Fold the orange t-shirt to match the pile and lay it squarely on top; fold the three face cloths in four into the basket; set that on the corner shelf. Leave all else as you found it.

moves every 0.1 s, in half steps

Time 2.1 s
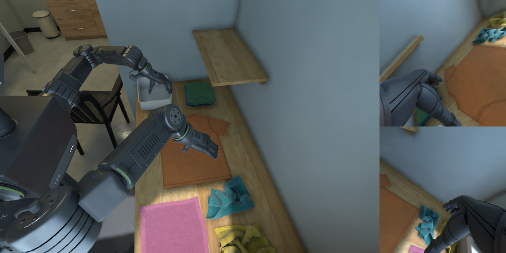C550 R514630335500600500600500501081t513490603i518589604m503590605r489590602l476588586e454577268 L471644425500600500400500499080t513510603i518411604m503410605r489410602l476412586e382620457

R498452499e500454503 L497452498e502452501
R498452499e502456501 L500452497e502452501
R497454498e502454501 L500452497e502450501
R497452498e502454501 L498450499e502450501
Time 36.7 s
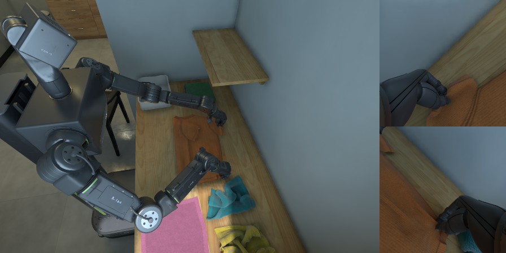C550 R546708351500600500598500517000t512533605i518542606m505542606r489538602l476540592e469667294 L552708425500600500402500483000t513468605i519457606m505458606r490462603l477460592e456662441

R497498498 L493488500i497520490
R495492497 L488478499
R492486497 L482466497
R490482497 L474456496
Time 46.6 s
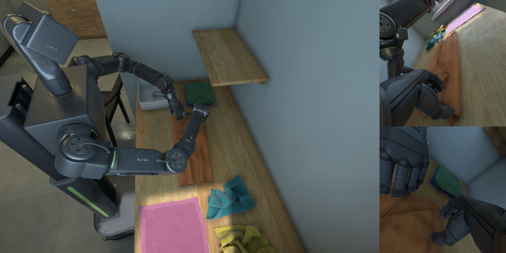C550 R520699428499600499516501599040t513513605i517565606m504566605r489566602l477568592e489653335 L486699433500600500438500579040t513487604i518434605m504434605r490433602l477432592e408646487

R500522559501480498500 L507518497501536498500
R499524546501482498500 L505522496500534500500
R499524529501486498500e487488550 L502524497500528500500
R498524513503490500500e492492531 L501524498500522500500
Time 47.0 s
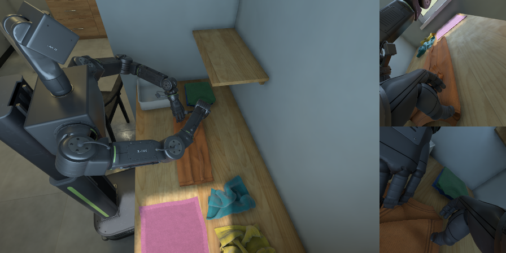C550 R520703436500600500506500600040t513513605i517565606m504566605r489566602l477568592e486651347 L487703433500600500455500589040t513487604i518434605m504434605r490433602l477432592e412648485

R498522503e497494518 L500522497
R498522499500498500500e495494514 L500522497
R500520497e496496512 L498520496
R500516497e497496510 L498518499
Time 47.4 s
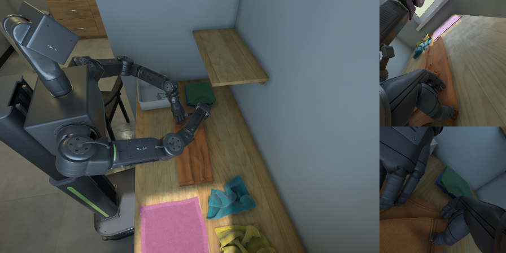C550 R520707437500600500504500600040t513513605i517565606m504566605r489566602l477568592e486650350 L487707433500600500458500591040t513487604i518434605m504434605r490433602l477432592e413650483

R498512496e500496507 L498514499
R498508496e499494504 L500510497
R498506496
hold
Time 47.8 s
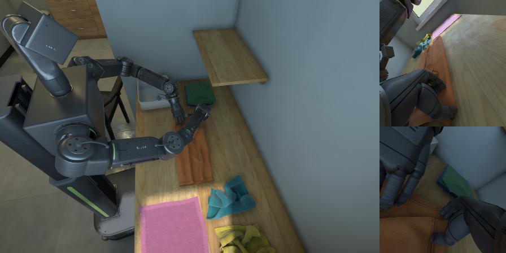C550 R520708437500600500504500600040t512513605i517565606m504566605r489566602l477568592e486649350 L487708433500600500458500591039t513487604i518435605m503435605r490434602l477432592e413650483

hold
Li500500501m500499501
hold
Rt500502500i500499500r500499500 Lr500501500l500499500
Rt500506500i500495500m500495500r500495500l500495500 Lt500495501i500506500m500505501r500505500l500504500
R499504494 L501504496t500495500m500505500
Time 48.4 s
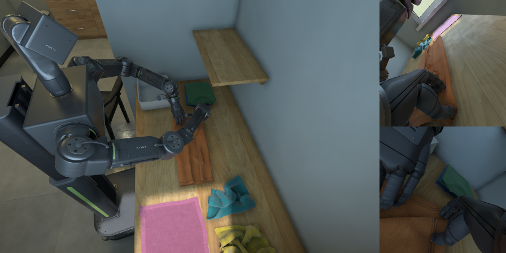C550 R520708437500600499504501600039t512513605i517564606m504564605r489564602l477567592e486649350 L487708433500600499458501591038t513486604i518436606m503436605r490435602l477433592e413650483

R499504492i500494500m500495500r500495500l500495500e505498493 L502506494t500495500i500507500m500505500r500505500
R499504492t500505500i500494500m500495500r500495500l500495500e507496490 L502506494t500495500i500507500m500506500r500505500l500504500
R499504492t500506500i500494500m500495500r500495500l500495500e507496490 L502504494i500507500r500505500l500504500
R499504492i500494500m500495500r500495500l500495500 L502506494t500496500i500508499m500505500r500506500l500504500
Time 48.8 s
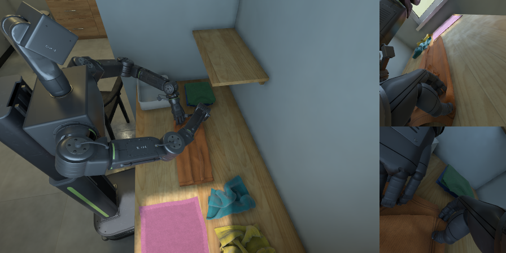C550 R520708436500600499504501600028t512517605i517556606m504558605r489558602l477560592e487648349 L488708432500600499458501591025t513480605i518442606m503442605r490442602l477438592e414651483

R499504492t500506500i500494500m500495500r500495500l500495500 L502506494t500495500i500508499m500505500r500506500l500504500
R499506492t500507500i500494500m500495500r500495500l500495500 L503506492t500495500i500508499m500505500r500506500l500505500
R499506492t500507500i500494500m500495500r500495500l500495500 L503504492t500495500m500505500r500506500l500505500
R499506492t500507500i500493500m500495500r500494500l500495500 L502504494t500495500i500506500m500505500r500506500l500505500
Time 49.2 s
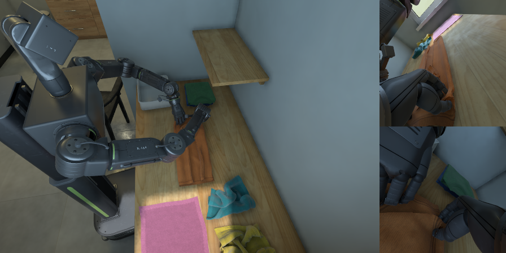C550 R520708435500600500504500600017t513521605i517550606m504552606r489551602l477553592e488648348 L489708430500600499458501591014t513476605i518450605m504449605r490449603l477444592e415651482

R499506492t500508499i500493499m500494499r500494500l500495500 L502504494t500494500i500505500m500504500r500506500l500506500
R499506492t500504499i500492499m500494500r500494500l500495500 L502504494t500494500i500506500m500504501r500506500l500505500
R499506492i500493498m500495500r501494500l500495500 L502506494t500493499i500507499m500504500r500506499l500506500
R499506492m500495500r501494500l500495500 L502506494t500492499i500507499m500505500r500506499l500506500
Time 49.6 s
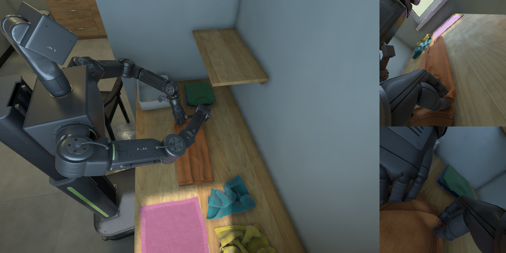C550 R520708434500600500504500600008t513524605i517543606m504547606r489544603l477547592e488648346 L489708429500600500458500591004t512471605i518455606m504454605r489456602l477451592e415652482

R498506489i500495498m500494499r500494500l500495500 L503506492t501492499i500507498m500505500r500505500l500506500
Ri500496499m500494499l500495500 Lt501497499i499501499m500505500l500506500
Rm500494499r500497499l500496500 L502506494m500506500l500506500
R500506493t501510498m500497498 Lt502485496i499505499m500502499
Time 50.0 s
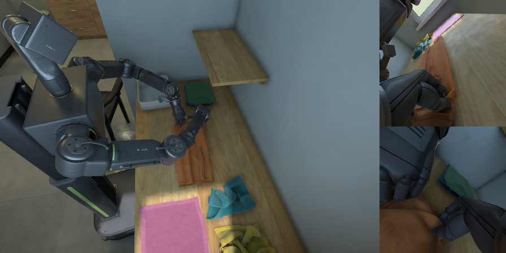C550 R520708433500600500504500600006t513524605i518541605m503543606r489539603l476541592e489649345 L490708429500600500458500591002t512473606i518457605m503459606r489461603l477458592e416652481

Rt502524492i498489495m501493496 L500506497t503471489i499512495m500504496
Rt504535483i498483491m501490494 Lt506461480i498519491m501507494
Rt505536481i499481490m501489494 Lt506460478i498520490
Rt505535482
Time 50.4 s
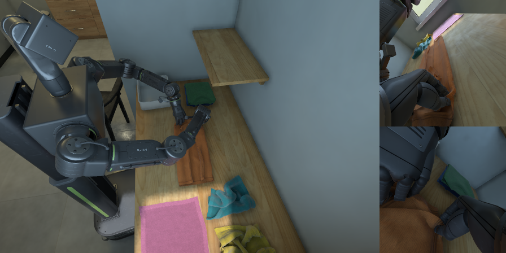C550 R520708433500600500504500600001t513528604i516541605m503542605r489538602l476540592e489649345 L490708428500600500458500591001t512470605i518457606m506457605r489461603l477461592e416652481

hold
Rt504534482
Ri497479489m503489495
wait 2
Rt504533482m502488494
hold
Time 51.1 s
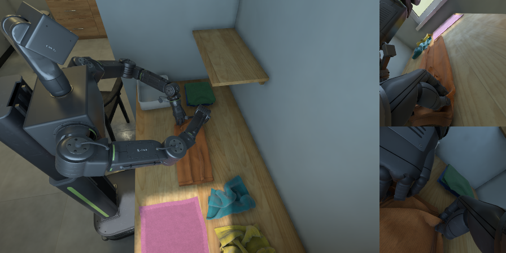C550 R520708433500600500504500600000t513530604i519542606m503542606r489538602l476540592e489649345 L490708428500600500458500591000t512470605i517457606m507457605r489461603l477461592e416652481

hold
R498500496m501487493 L500500497e504494501
R497494493 L499494494
R499486492 L500486493
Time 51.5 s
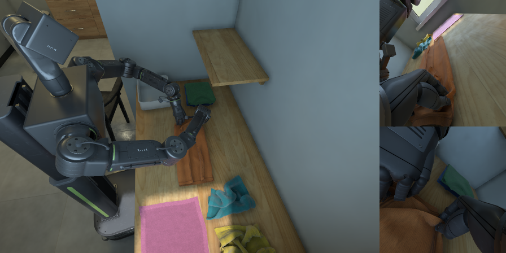C550 R520708432500600500504500600000t513531604i519542606m504542607r489538602l476540592e489649344 L490708428500600500458500591000t512470605i517457606m507457605r489461603l477461592e417651481

R498480489t504533482 L500480490
R499472487 L499472487
R499468484 L499468484
R500466480 L501466481
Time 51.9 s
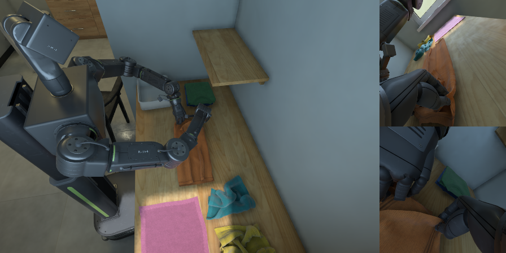C550 R520703430500600500504500600000t513531604i519542606m504542607r489538602l476540592e491647341 L490703426500600500458500591000t512470605i517457606m507457605r489461603l477461592e417650482

R500464476t504533482 L503464475
R503460468 L503460468
R504458464 L504458461
R505456455i496478488 L504458454
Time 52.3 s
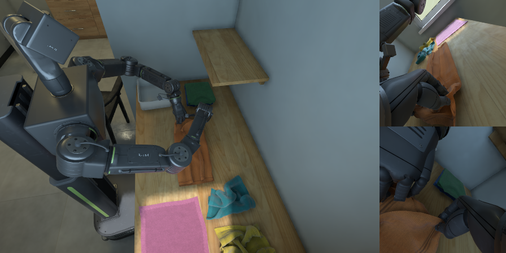C550 R521697425500600500504500600000t513531604i519542606m504542607r489538602l476540592e493645335 L491696421500600500458500591000t512470605i517457606m507457605r489461603l477461592e419648481

R504458449 L506458447
R506460443e516482443 L508460441500498500500
R507462439e515482442 L507462436
R508466437e510484441 L507466431
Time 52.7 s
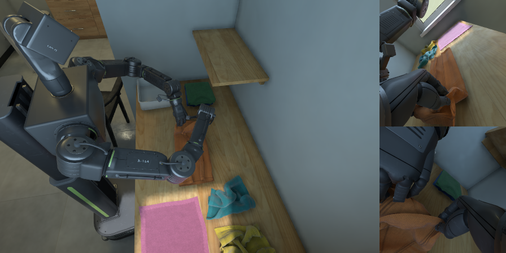C550 R522690417500600500504500600000t513531604i519543606m504542607r489538602l476540592e496642324 L492690412500600500457500590000t512470605i517457606m507457605r489461603l477461592e425648479

R507470431500502500500e507486439 L507470429
R508474430 L508474427500498500500
R508476427 L509476425
R509480425 L509480423
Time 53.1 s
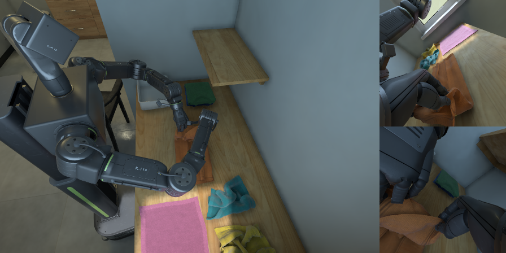C550 R524685404501600500505500600000t513531604i519543606m504542607r489538602l476540592e497640313 L494685398500600500456500590000t512470605i517457606m507457605r489461603l477461592e433648473

R508486424 L510484421
R510490424 L508490420498498499500
R510494424499502502500 L508494420
R509498425 L507498421
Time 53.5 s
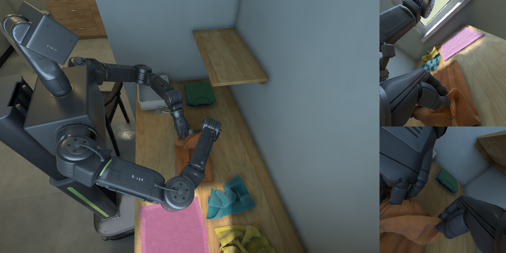C550 R526684390500600500506500600000t513531604i519543606m504542607r489538602l476540592e495639301 L496684384500600500456500590000t512470605i517457606m507457605r489461603l477461592e441650465

R508502427 L509502423500498500500
R507508429 L509508425e538504446
R507512431 L508510427
R508516434 L507516431
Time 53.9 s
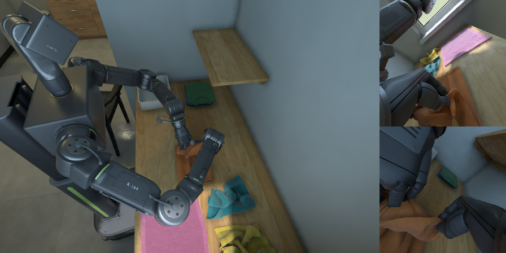C550 R527685378500600500506500600000t513531604i519543606m504542607r489538602l476540592e492639291 L497685371499600500455500589000t512470605i517457606m507457605r489461603l477461592e448651455

R507518439500502500500 L507518436500498497500
R506524443 L504524439
R504528446e484498467 L505526442
R505530452 L504530449
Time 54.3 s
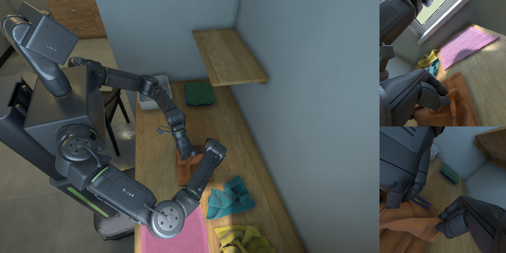C550 R529690367500600500507500600000t513531604i519543606m504542607r489538602l476540592e488639284 L499690360500600500454500589000t512470605i517457606m507457605r489461603l477461592e451653446

R506532457 L504532456
R503532465 L503532465500498500500
R501532471 L501530471
R500528480 L501530478
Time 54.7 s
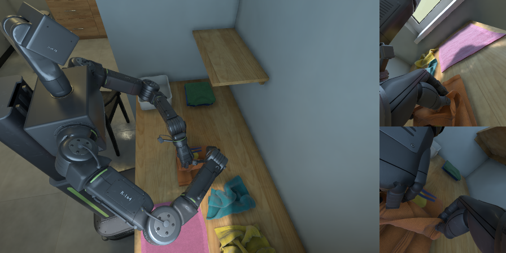C550 R530696361500600500507500600000t513531604i519543606m504542607r489538602l476540592e486640280 L500695354500600500453500589000t512470605i517457606m507457605r489461603l477461592e452656439

R499528484 L499528484
R500526490 L498526489
R499522492 L499522492
R499518494 L497518493
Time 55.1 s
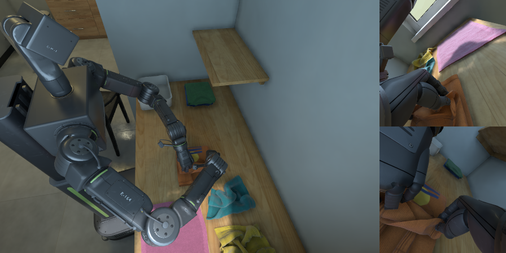C550 R530700359500600500507500600000t513531604i519543606m504542607r489538602l476540592e485642279 L500700351500600500453500588000t512470605i517457606m507457605r489461603l477461592e452658437

R498514496 L498516496
R498508499
hold
hold
R497500500
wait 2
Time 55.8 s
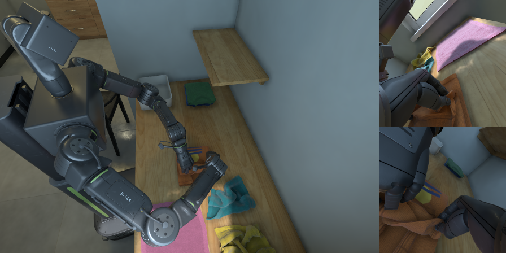C550 R530702358500600500507500600000t513531604i519543606m504542607r489538602l476540592e485642279 L500702351500600500453500588000t512470605i517457606m507457605r489461603l477461592e452659436

hold
R498498503
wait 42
R499500502 L498500503
R498502503t503526487i497484492m500492495r499504501l499504501 L498502503t504469484i499514493m497507496r500497500l499496500
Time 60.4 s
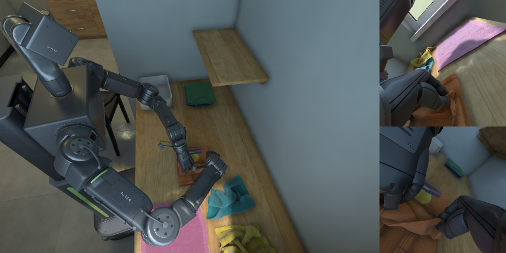C550 R530702359500600500507500600000t513531604i519543606m504542607r489538602l476540592e485642280 L500702351500600500453500588000t512470605i517457606m507457605r489461603l477461592e451659436

R498504503t501506497i499502499m499508498r499512502l497515502 L495504504t502491495i500496500m497493500r499485502l497483502
R498506503t500485501i500521501m500519500r499523501l499525501 L495506504t501514499i500482500m498483500r498473501l499474501
R499506504t499478501i500522500m500524499r499524500l502524499 L493506503t501523500i501480500m499481500r500477499l501475499
R499508504t499475501i499518499m502519499r501515499 L494506501t500525501i500483499m499485500r502485498
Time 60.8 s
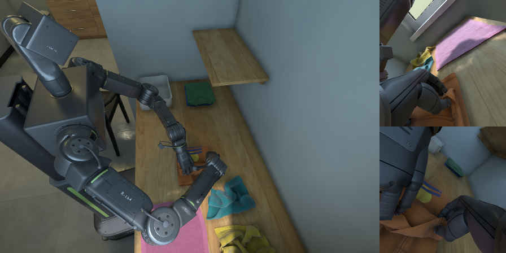C550 R530703359500600500507500600025t513521604i519559607m503559606r488559603l475563593e485643280 L500703351500600500453500588024t513478604i517442606m504442605r488438604l475436593e451659436

R499506502t499484500i499510499m501510499r502508499 L494506501t500512500i500489499m500490500r502493498l502494498
R498506499t500496500m501503500r501505499l501503499 L496506499t500503500i500495499m500495500r501497499l501498499
R499504494t500502500i500502500 L496504495i500498500
R500502490m500499500 L498502489
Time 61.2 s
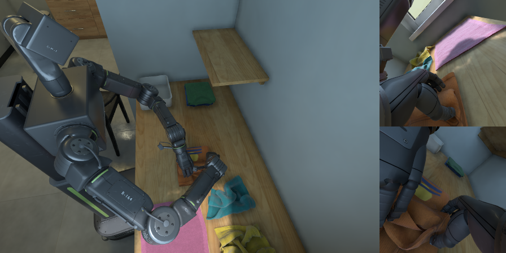C550 R530704359500600500507500600048t512509604i518568606m504569605r489568602l477570592e485644280 L499704351500600500453500588045t513490605i517432605m503432605r490431602l477430592e451660436

R500500483 L500502483
R500500476 L502502477
R501500471 L501500471
R503498468 L502500467
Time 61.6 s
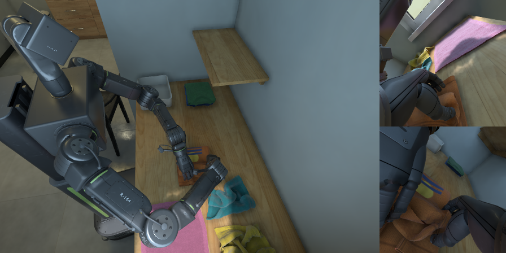C550 R530705356500600500507500600046t512510604i518568605m504568605r489569602l477570592e483643278 L500705348500600500453500589045t513490605i517431605m503432605r490431602l477430592e452660432

R504498466 L503498465e518484471
R504498464 L504498464e524474470
R504498461 L505496462t500499500e522474466
R505496459 L505496462e514484463
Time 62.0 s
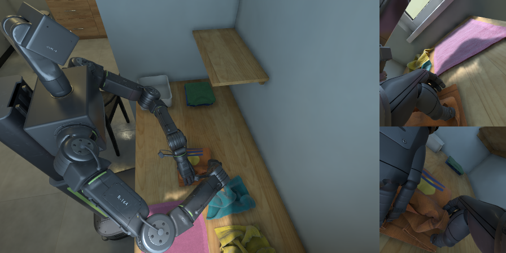C550 R532705350500600500507500600046t512510604i518568605m504568605r489569602l477570592e482642275 L500705342500600500453500588045t513490605i517431605m503432605r490431602l477430592e455657427

R504494464 L502496462
R503492468 L502494467
R503486475 L501488474500496500500
R504478481 L501478481500494500500
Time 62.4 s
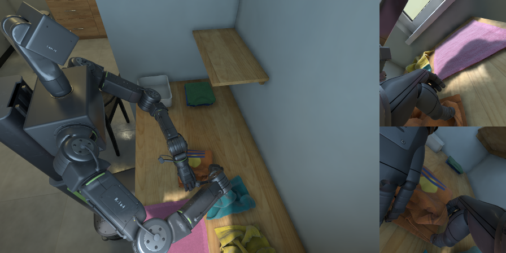C550 R533704343500600500507500600046t512510604i518568605m504568605r489569602l477570592e480641272 L501704335500600500453500588045t513489605i517432605m503432605r490431602l477430592e456656421

R505470486 L500468486500492500500e514478490
R504464491 L498462489498492499500e520468497
R505462493 L499462492e519468501
R503466495 L498466496500496500500
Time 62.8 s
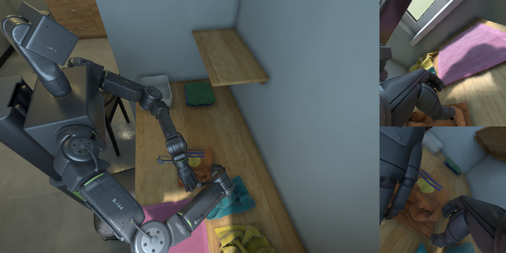C550 R534698340500600500507500600046t512510604i518568605m504568605r489569602l477570592e479638270 L502698332500600500449500586045t513489605i517432605m503432605r490431602l477430592e459651420

R502472497 L497472498500496500500
R501478498 L498478499
R500486500 L497486500
L497492500
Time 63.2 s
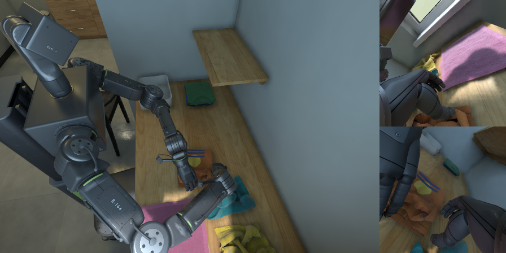C550 R535694340500600500507500600046t512510604i518568605m504568605r489569602l477570592e480637270 L502694332500600500448500585045t513489605i517432605m503432605r490431602l477430592e460649420

hold
hold
R496498509 L497498510
R494498518500502500500 L495498521500502500500
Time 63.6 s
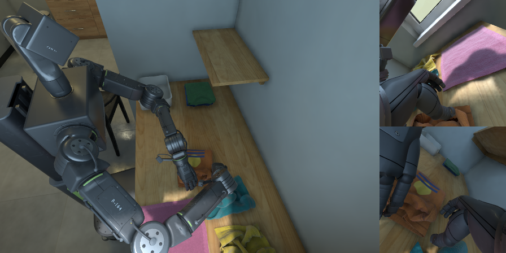C550 R535694340500600500507500600046t512510604i518568605m504568605r489569602l477570592e480637270 L502694332500600500448500585045t513489605i517432605m503432605r490431602l477430592e460649421

R493498530500504500500 L493498537
R492498539 L491500547500504500500
R491498547500504500500e515502520 L490500559500506500500
R490498552500506500500 L488500568500508500500
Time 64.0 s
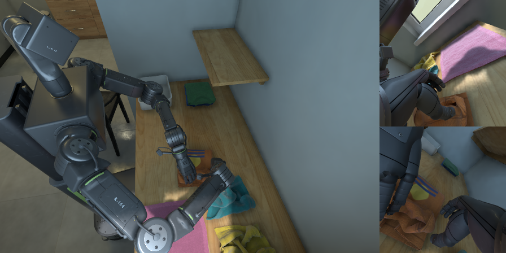C550 R534694347499600500509500600046t512510604i518568605m504568605r489569602l477570592e481638272 L501694341500600500450500587045t513489605i517432605m503432605r490431602l477430592e459650428

R490498559501508498500 L489500573500508500500
R488502558500508500500 L488502575500508500500
R489502561501506498500 L488502572500508500500
R489502556500506500500 L490502569500508500500
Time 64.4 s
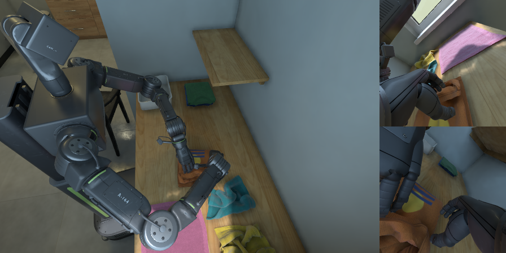C550 R532695357500600500514500599046t512510604i518568605m504568605r489569602l477570592e484639277 L499694354500600500454500589045t513489605i517432605m503432605r490431602l477430592e456650440

R489502556500506500500 L489502566500508500500
R490504555500508500500 L491506565500508500500
R490510555 L491512565
R489518553 L489518563e476498547
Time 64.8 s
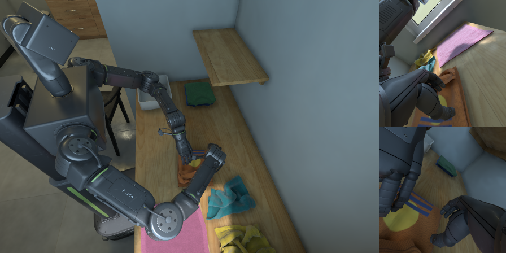C550 R531696367499600500518500598046t512510604i518568605m504568605r489569602l477570592e487641282 L498696365501600500458501591045t513489605i517432605m503432605r490431602l477430592e452650450

R489526549 L489528556e476500540
R491534540 L492534546
R493536527 L495538528
R495536514 L497538515
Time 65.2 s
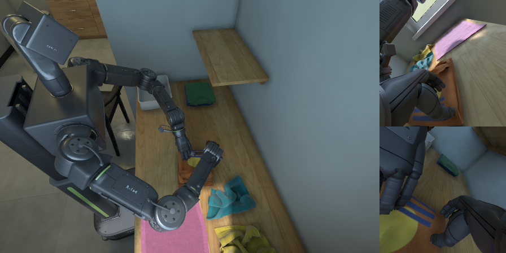C550 R530702373499600500518500598046t512510604i518568605m504568605r489569602l477570592e488645288 L497702372500600500458501591045t513489605i517432605m503432605r490431602l477430592e448651455

R498534503 L498534503
R498530499 L497530500
R498524499 L497524500
R497518500 L497518500
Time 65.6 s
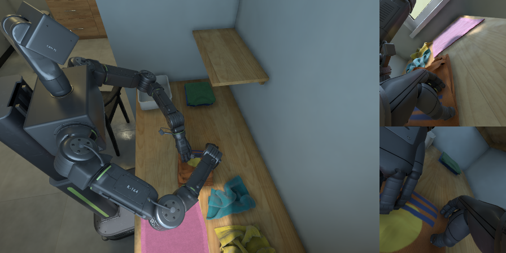C550 R530707373499600500518500598045t512510604i518569605m504568605r489569602l477570592e488647290 L497707372500600500458500591044t513489605i517432605m503432605r490431602l477430592e447653455

hold
Ri500499500 Lt500501500
R498508499
Rt501501500 Li501500500
hold
Lm500499500
Rt501503501i500497500m500498501r500497500l500497500 Lt500498500i500503500m500502500r500503500l500504500
R497506498t501505500i500495500m500495500r500495500l500495500 L500506497t500495500i500505500m500505500r500505500l500506500
